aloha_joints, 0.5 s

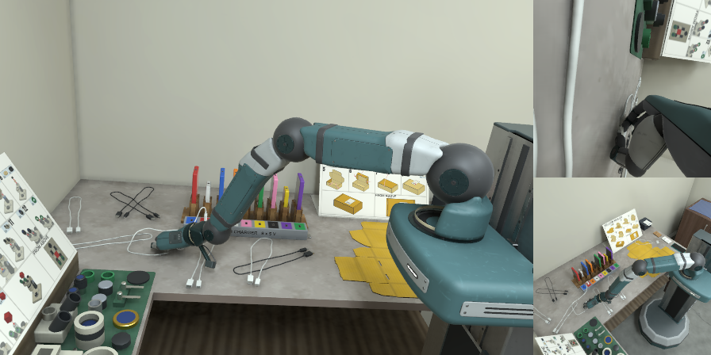R joints 35 86 66 -35 -64, 647 -435 1, 17 -78 -60, 98 19 4, 2, tips 17 35 106, 18 59 108, 7 45 63. Torso joints 767. Base. Camera 481 743 707, -9 -93 -37, -99 5 10
[0.606, 1.506, 1.160, -0.615, -1.111, 0.02, 0.017, 0.035, 0.106, 0.018, 0.059, 0.108, 0.007, 0.045, 0.063, 0.767, 0.000, 0.000, 0.000]

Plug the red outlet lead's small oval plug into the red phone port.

[0.607, 1.433, 1.215, -0.558, -1.068, 0.00, 0.021, 0.060, 0.089, 0.024, 0.035, 0.091, 0.007, 0.044, 0.063, 0.767, 0.000, 0.000, 0.000]
